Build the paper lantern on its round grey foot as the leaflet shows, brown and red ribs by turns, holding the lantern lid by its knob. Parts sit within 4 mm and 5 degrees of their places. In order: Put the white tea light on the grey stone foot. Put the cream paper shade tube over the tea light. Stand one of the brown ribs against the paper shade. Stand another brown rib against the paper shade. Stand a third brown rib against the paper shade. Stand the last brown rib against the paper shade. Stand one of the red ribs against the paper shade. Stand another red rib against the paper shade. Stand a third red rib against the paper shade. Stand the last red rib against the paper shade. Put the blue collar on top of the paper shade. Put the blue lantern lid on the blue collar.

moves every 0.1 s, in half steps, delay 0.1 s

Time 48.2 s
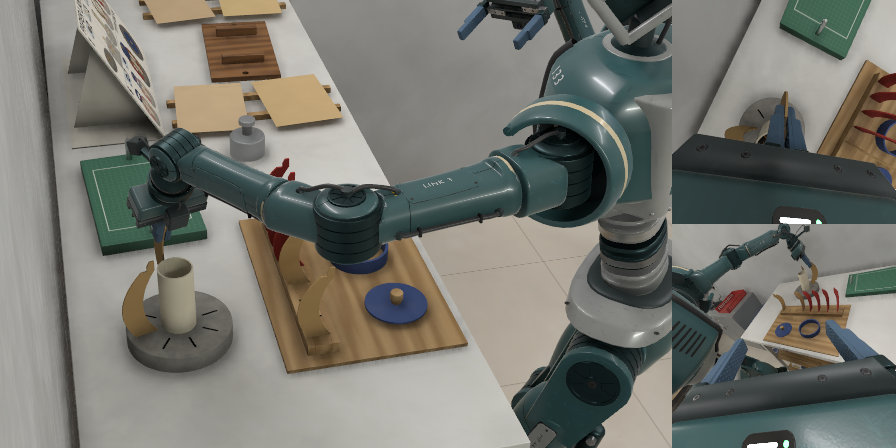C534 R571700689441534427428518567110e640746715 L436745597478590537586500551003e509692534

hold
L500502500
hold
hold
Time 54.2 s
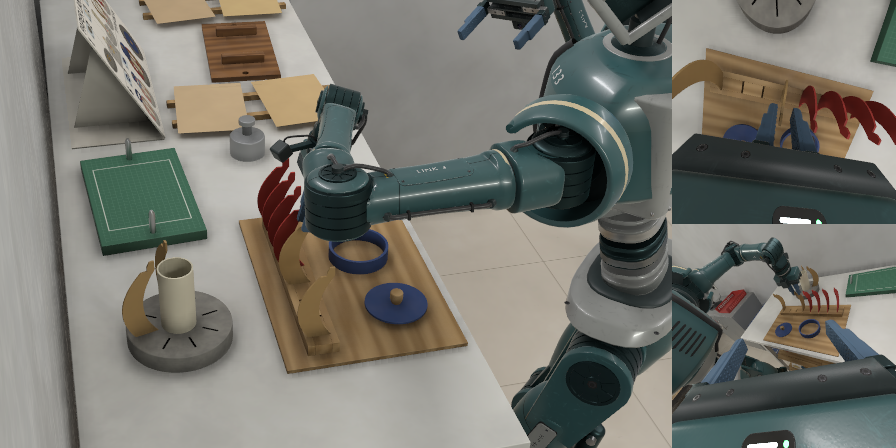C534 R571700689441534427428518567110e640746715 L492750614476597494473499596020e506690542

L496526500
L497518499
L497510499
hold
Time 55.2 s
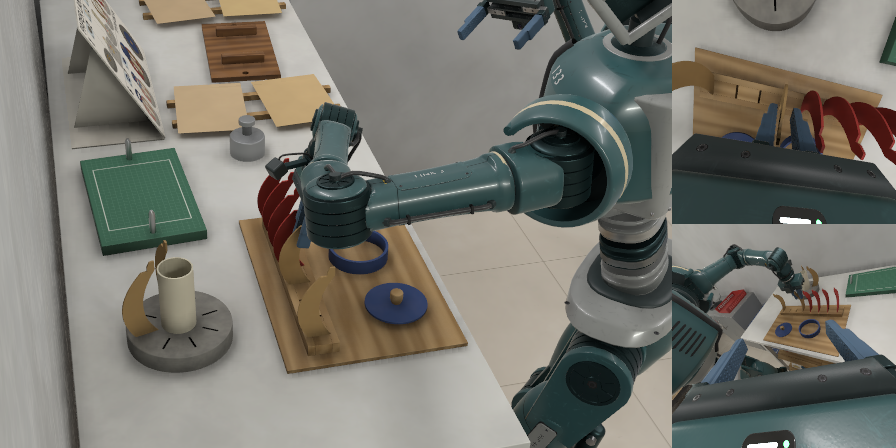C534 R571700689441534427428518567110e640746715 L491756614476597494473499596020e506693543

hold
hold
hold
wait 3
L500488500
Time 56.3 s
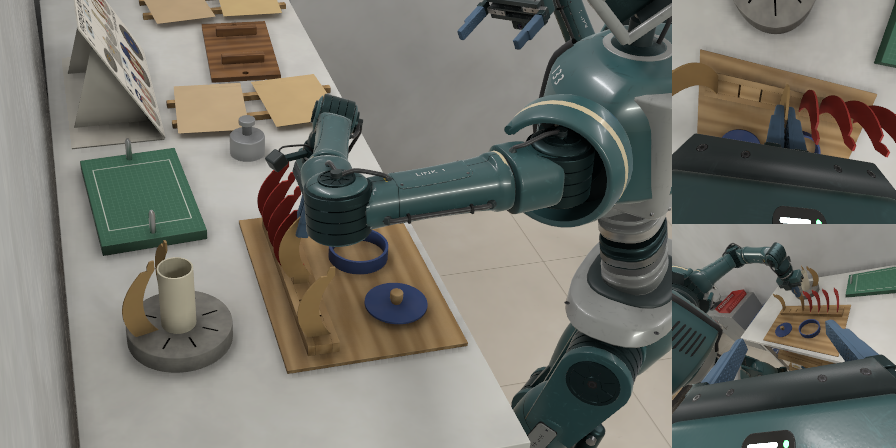C534 R571700689441534427428518567110e640746715 L491751614476597495473499596003e506691542

L453468453500442500500e504484483
L441484438500424500500e507488480
L435494434498416501500
L434500433498416501500
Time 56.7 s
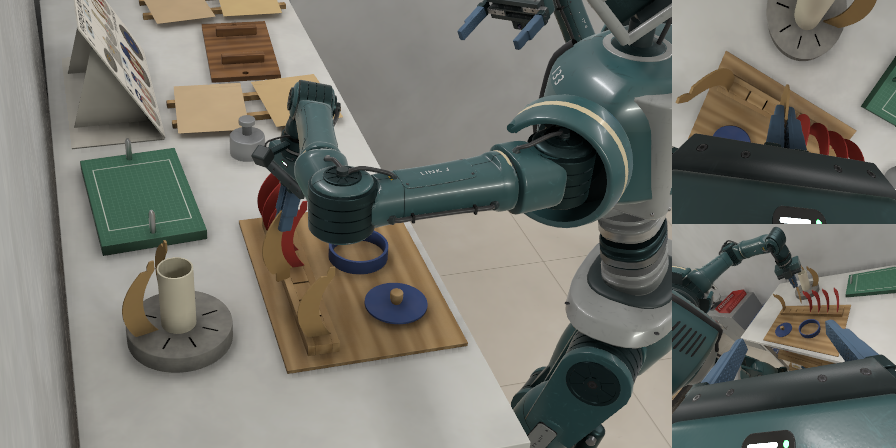C534 R571700689441534427428518567110e640746715 L482744604481597487438498578003e507688538

L436500432498416501500
L437500434499414503500
L435500434499414503500
L435500434499416503500
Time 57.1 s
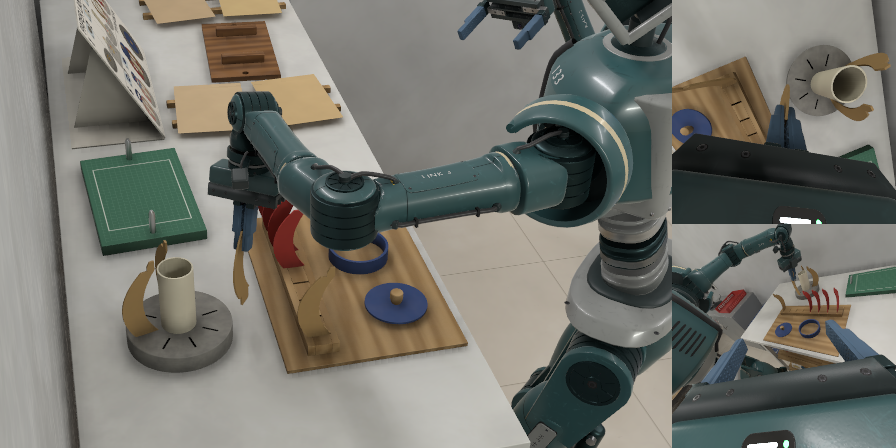C534 R571700689441534427428518567110e640746715 L467744589494597477403499523003e508689536

L436500438500418500500
L445506448500428500500
L457512460499444503500
L474516476499468503500
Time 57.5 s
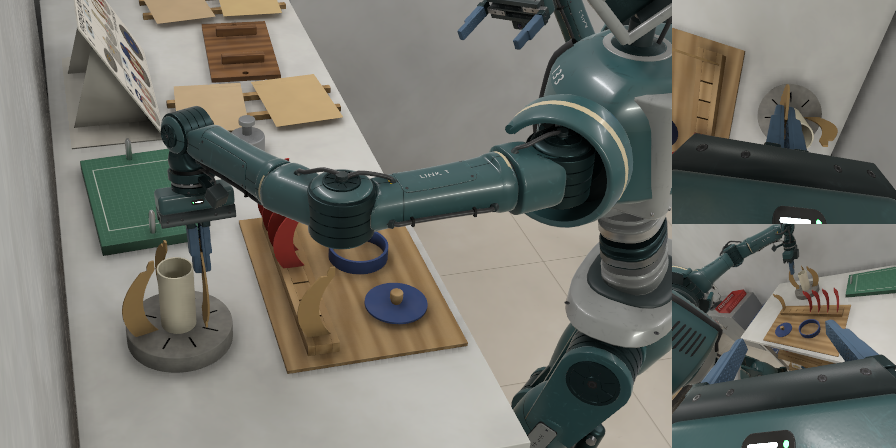C534 R571700689441534427428518567110e640746715 L454744575509597478407500462003e507690539

L492518492
L500514500498498501500
hold
L498500501
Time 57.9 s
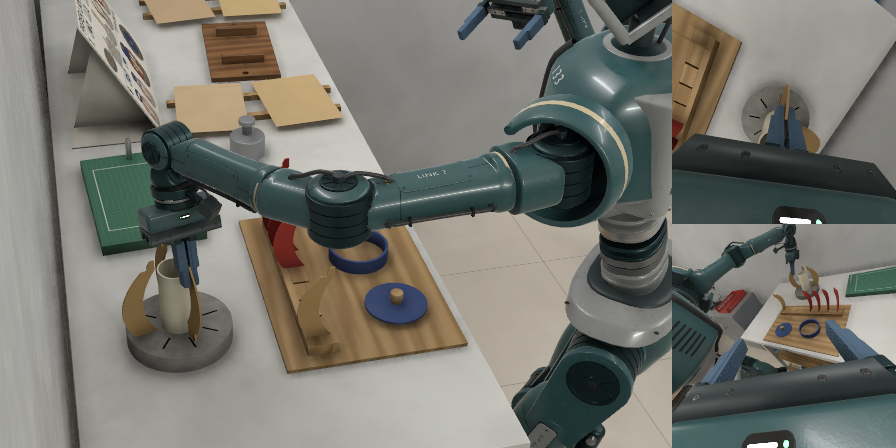C534 R571700689441534427428518567110e640746715 L451748572511597479414499449003e506691541

hold
hold
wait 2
L501502502502502499500
L499504503
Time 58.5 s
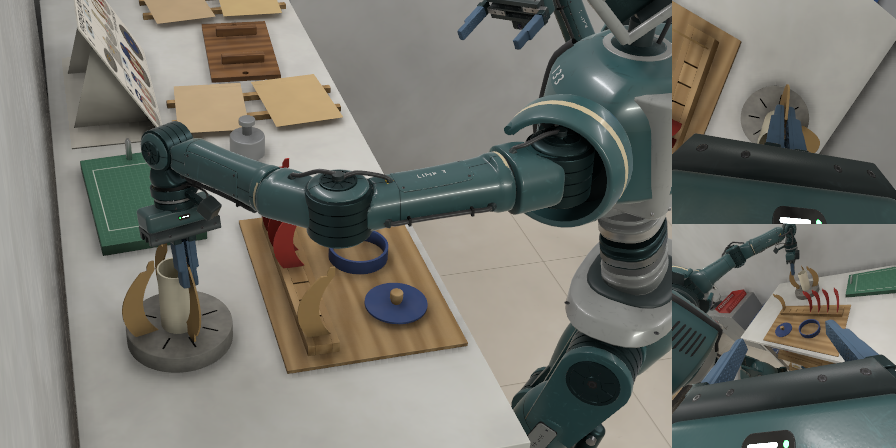C534 R571700689441534427428518567110e640746715 L451748572511597479414498449003e506691541

L499508503502502499500
L499510503
L500510500
L500510500
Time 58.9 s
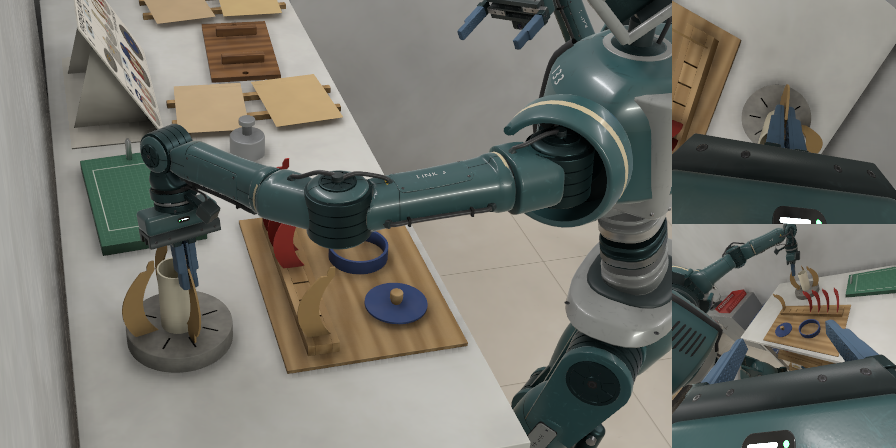C534 R571700689441534427428518567110e640746715 L450749573511597480413500450003e506692542

L500510500
L500510500
L500510500
L500512500
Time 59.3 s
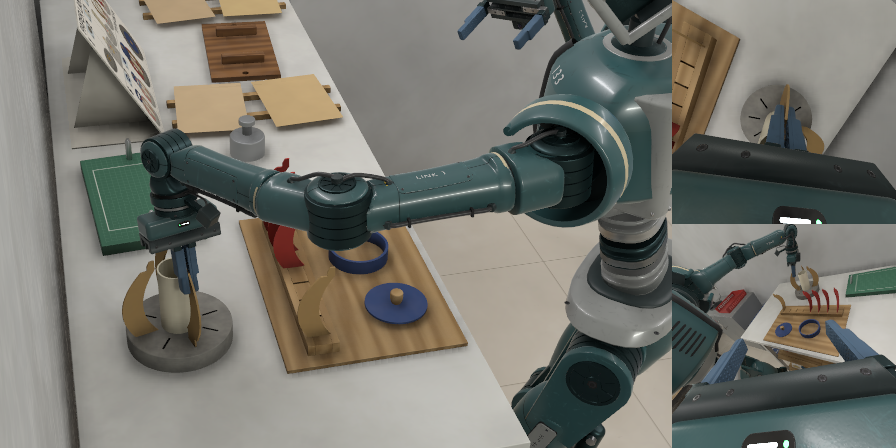C534 R571700689441534427428518567110e640746715 L450751573511597480413500450003e506693542

L500510500
L500508500
L501510502
L500510500
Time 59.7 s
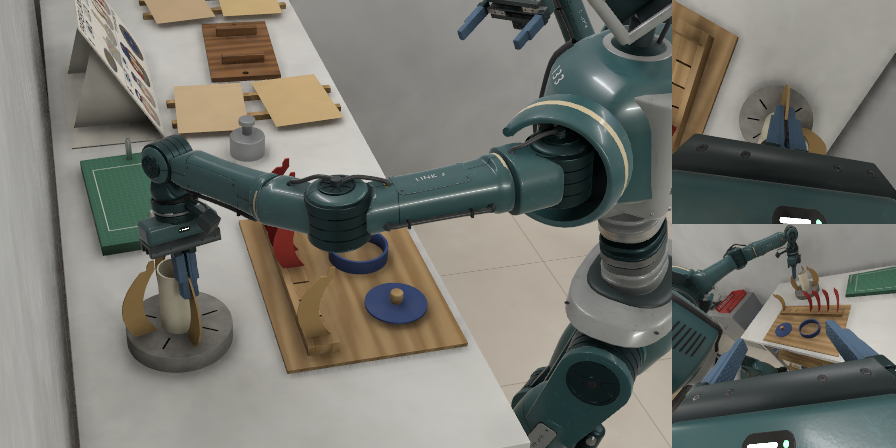C534 R571700689441534427428518567110e640746715 L450754573511597480413500450003e506694542

L500506500
hold
hold
L500500500500500500511
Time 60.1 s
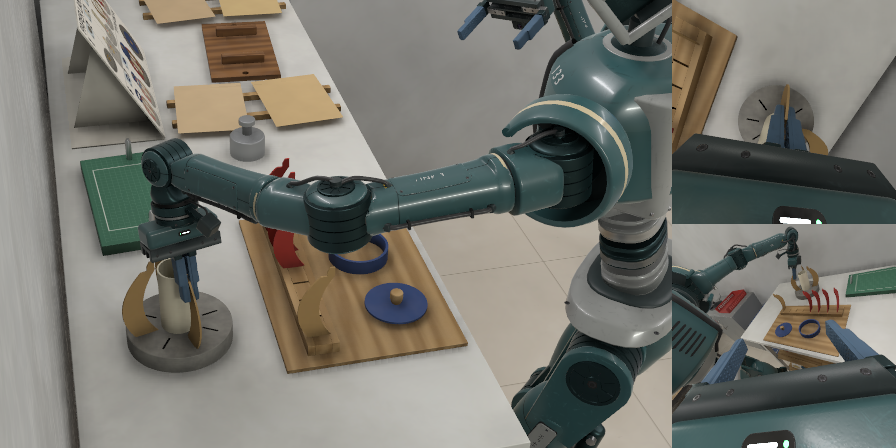C534 R571700689441534427428518567110e640746715 L450755573511597480413500450003e506694542

hold
hold
hold
hold
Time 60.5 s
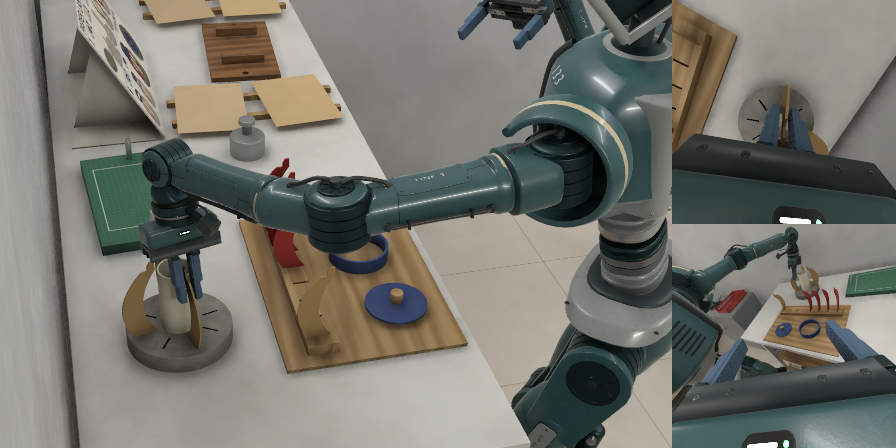C534 R571700689441534427428518567110e640746715 L450755573511597480413499450014e506694542

hold
L499488503
L497470503
L496446506e497470503
L497424508500502500500
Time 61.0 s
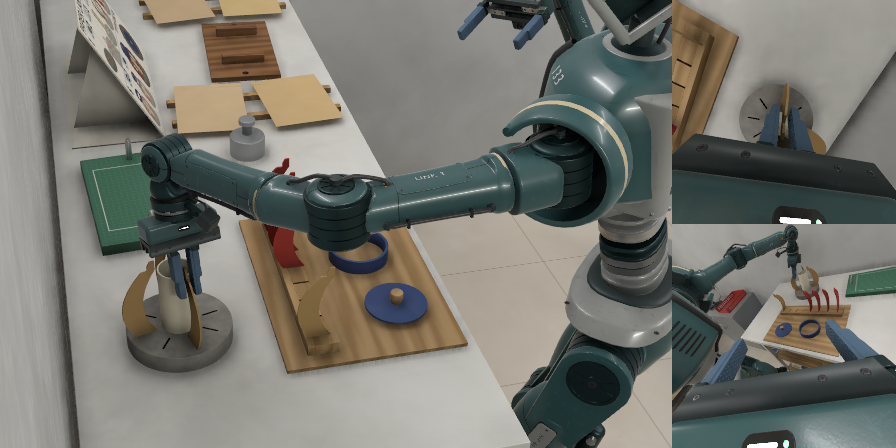C534 R571700689441534427428518567110e640746715 L450752573511597480413500450014e506693542

L508408509499512498500
L524406511497528499500
L552428510496552500500
L577460508495574498500
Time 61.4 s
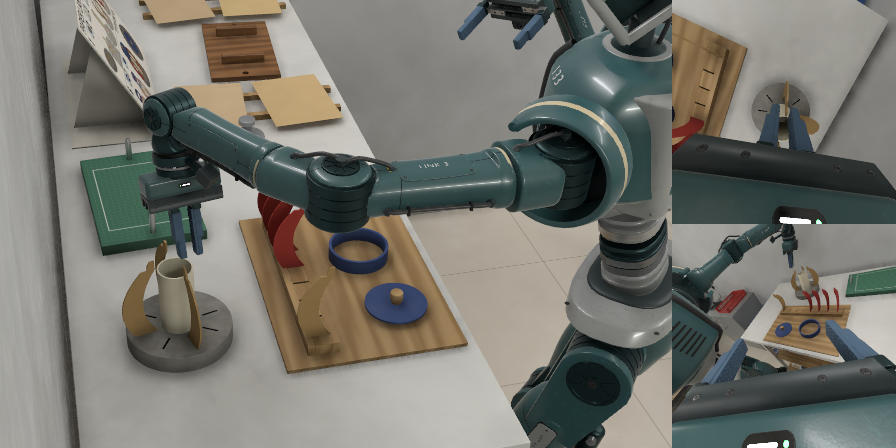C534 R571700689441534427428518567110e640746715 L452733575509597478409499460014e506685541

L590488507495586498500
L595508507495588498500
L595522509496590500500
L597530508496590500500
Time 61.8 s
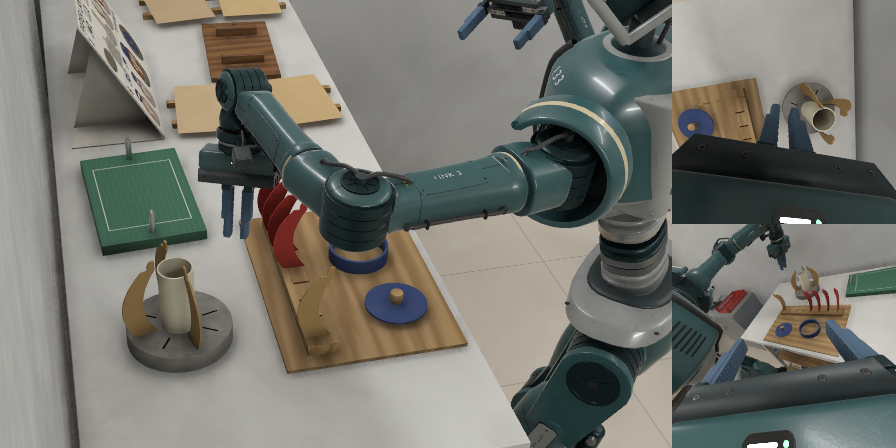C534 R571700689441534427428518567110e640746715 L471729577493596473402498520014e512683528

L597532508496590500500
L596532511496590502500
L592530512498586501500
L583528510498576501500
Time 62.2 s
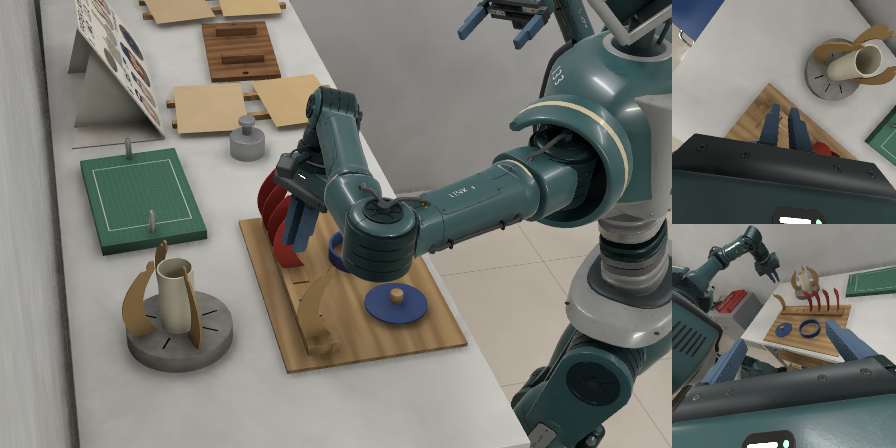C534 R571700689441534427428518567110e640746715 L492735580473594481438498578014e519686516

L551528506500550500500
L519528503502522499500
L503520501
L500508500500502500500
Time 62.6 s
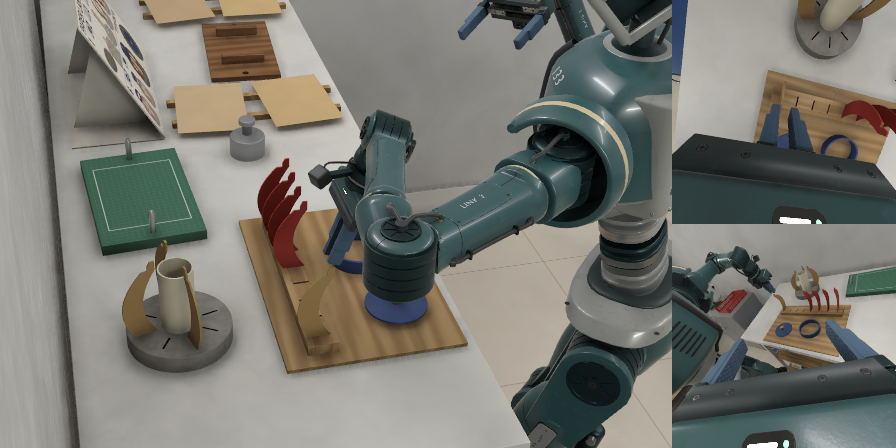C534 R571700689441534427428518567110e640746715 L504741581466594492473498596014e525688511

hold
hold
L499508498499500498506
L494520496
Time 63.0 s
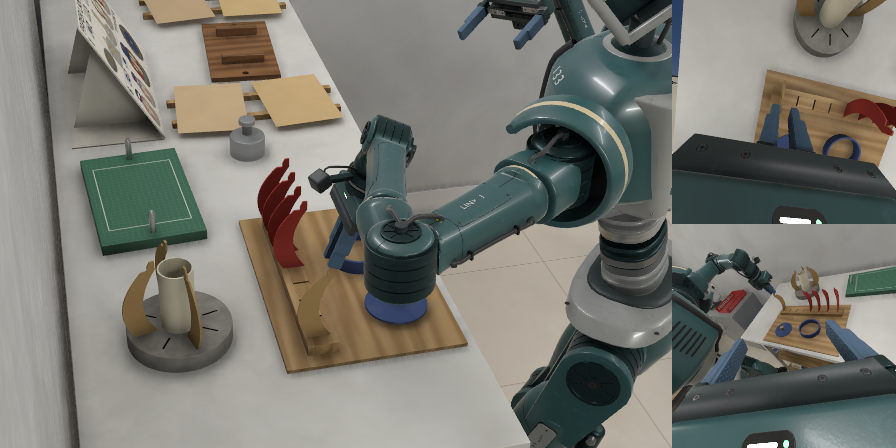C534 R571700689441534427428518567110e640746715 L504742581466594492474498597014e525688510

L489534496e498500501
L486544497
L485540500
L487534499
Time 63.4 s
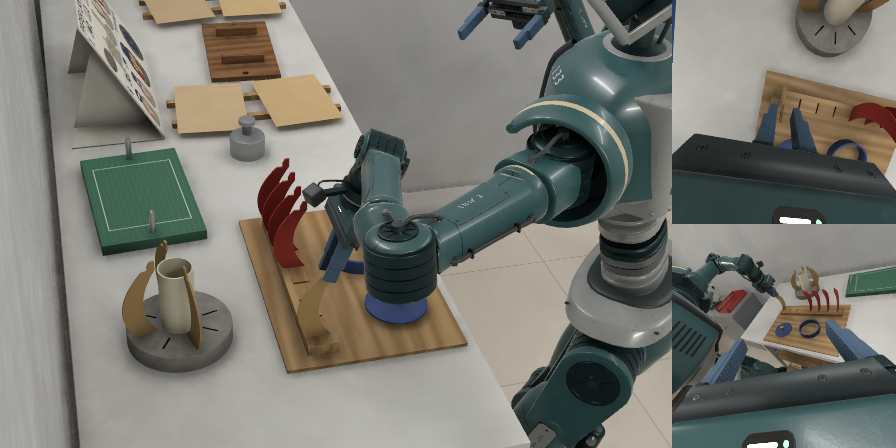C534 R571700689441534427428518567110e640746715 L502749580467594492474499596020e525689511

L490526498
L495518498
L497508499
hold
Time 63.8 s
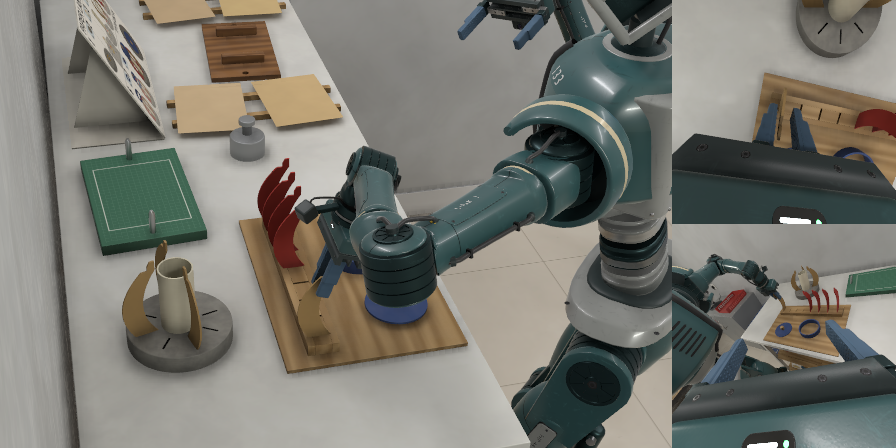C534 R571700689441534427428518567110e640746715 L499755580467594492474499597020e524690511

hold
L500500500500500500480
hold
hold
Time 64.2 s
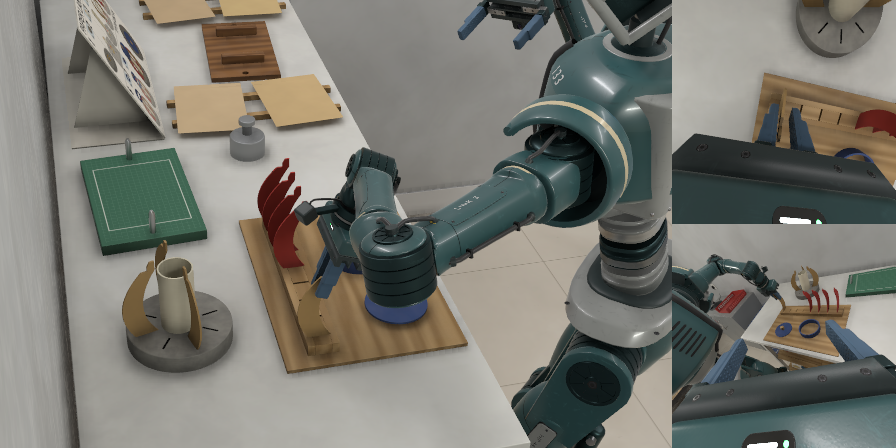C534 R571700689441534427428518567110e640746715 L499756580467594492474499597012e524691511

hold
hold
hold
L501488502
L500474500
